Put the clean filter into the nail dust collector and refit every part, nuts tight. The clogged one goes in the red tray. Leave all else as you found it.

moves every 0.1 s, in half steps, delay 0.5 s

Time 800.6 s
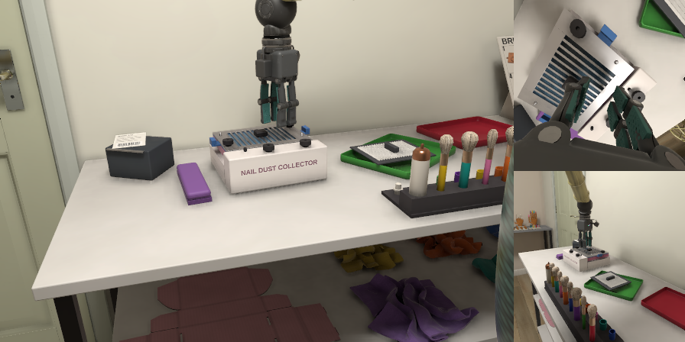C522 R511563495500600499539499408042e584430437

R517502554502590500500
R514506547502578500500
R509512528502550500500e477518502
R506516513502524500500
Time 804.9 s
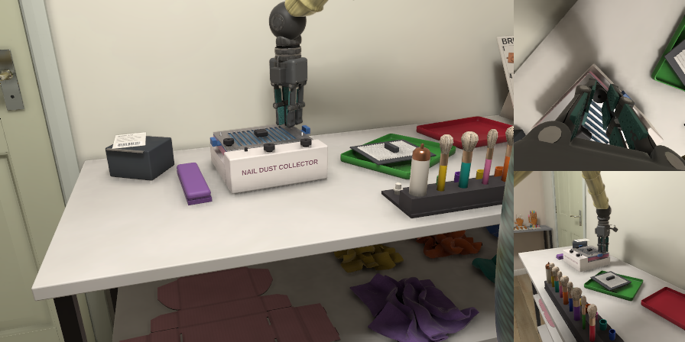C522 R517571517500600501589500455021e594442458

R500500498498396498500
R498500498498394500500
R498500498500394500500e536536535
R498500498500396500500
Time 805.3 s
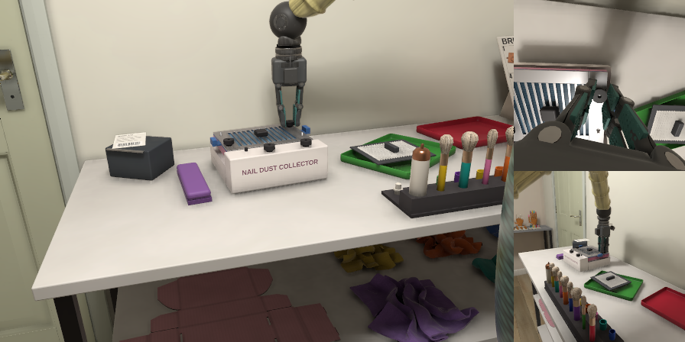C522 R517571517500600501594500533021e605448467

R498500498498396500500e531540532
R498500498500394500500
R498500498500394500500e526538527
R498500498498396500500
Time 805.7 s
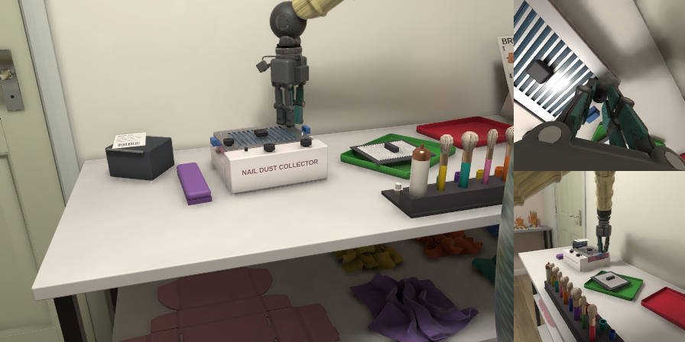C522 R517571517500600500550500586021e615456476

R498500498498396500500e522538522
R498500498498394500500
R499500496498394500500e519536520
R499500496498394500500
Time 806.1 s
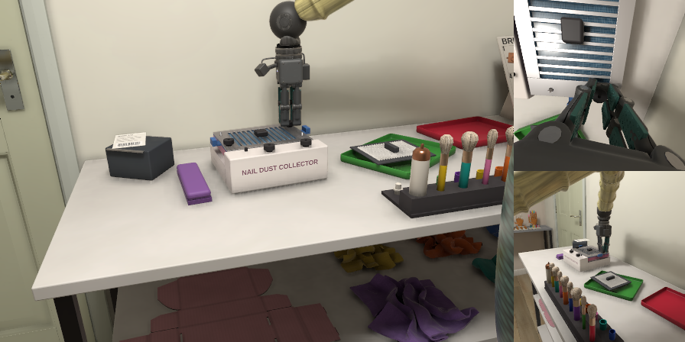C522 R517570517500600501473500596021e621464482

R499500496498394500500e516532515
R499500496498394500500
R499500496498396500500e512532514
R499500496498396500500
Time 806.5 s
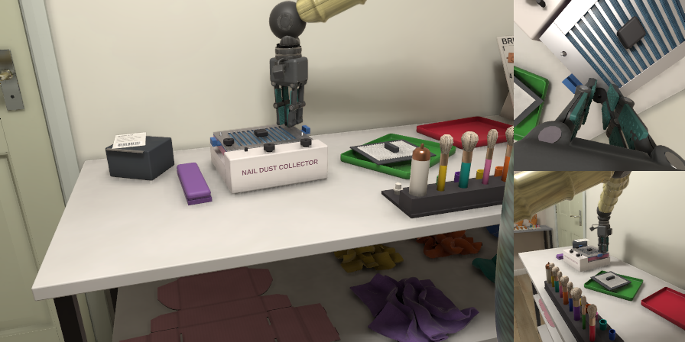C522 R517570517500600501407500538021e626471486

R498500498498396500500e508530512
R500500498498408498500
R500500498498424500500e505522507
R500500498498456500500
